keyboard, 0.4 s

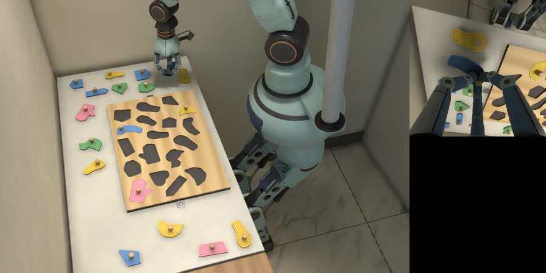R -127 1030 1257, 0 100 0, -5 0 -100, 8, tips 0 -10 146, 11 6 146, -13 7 146. Base. Camera 1103, 0 74 67, 100 0 0

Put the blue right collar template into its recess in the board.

> d21 s58 e40 x8
